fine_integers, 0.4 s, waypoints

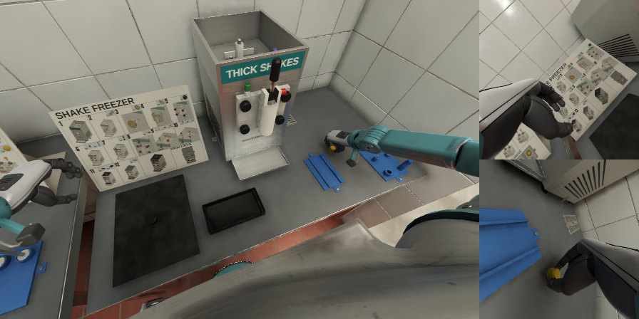R 446 -567 742, 9 -33 -94, 97 26 0, 9, tips 15 30 124, 16 64 125, 7 44 69. L 449 277 968, 31 -5 -95, -94 16 -31, 36, tips 16 -21 124, 24 -72 125, 6 -72 125. Base. Camera 139 -25 1343, 53 -20 -82, -35 -94 0
44619,-56675,74238,17319,22560,-3072,947,1503,2958,12441,1596,6448,12532,656,4361,6941,44937,27746,96836,-18776,22328,-3557,3557,1574,-2135,12445,2409,-7158,12504,642,-7225,12484,0,0,0

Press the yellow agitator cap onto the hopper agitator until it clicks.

45174,-55515,80413,17272,22632,-3083,0,1699,4583,11968,1800,4942,12047,658,4362,6511,44916,27767,96839,-18775,22327,-3558,3563,1603,-2103,12445,2413,-7160,12502,645,-7244,12482,0,-5,0
